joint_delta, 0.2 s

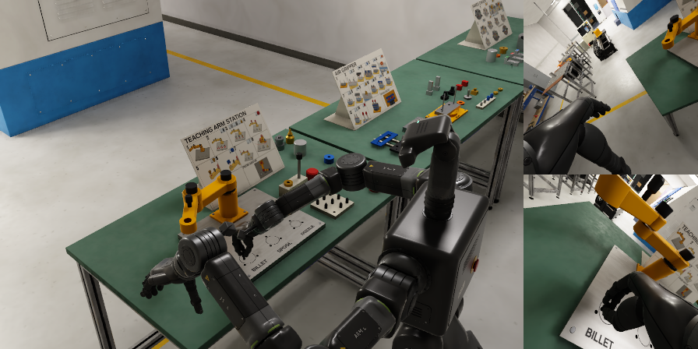R joints 81 12 -96 75 -135 72 -96, 588 -11 72, 0 0 -100, 99 -17 0, 2, tips 15 38 123, 24 57 125, 6 53 125, -10 42 56, -22 42 51. L joints 4 99 25 101 95 -80 14, 402 478 382, 0 0 -100, -100 1 0, 96, tips 15 12 123, 21 -106 124, 4 -106 125, -13 -107 122, -28 -104 102. Torso joints 323. Base. Camera -247 1076 1234, 48 -70 -53, -83 -55 -3

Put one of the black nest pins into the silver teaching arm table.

R500500500500500500500498t501513495i498490496m500497498r500500500l500500500 B500500500
